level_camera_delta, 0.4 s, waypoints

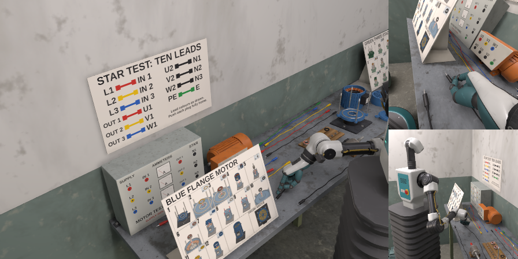R 309 991 1095, -4 96 -28, -99 -1 12, 0, tips 33 78 94, 28 107 124, 5 40 64, -10 37 59, -22 37 54. Base. Camera 1004, -5 52 85, 100 9 0

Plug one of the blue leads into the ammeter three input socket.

R523499479500500500500t500500501i501504498m500500500r500500500l500500500 B500500500
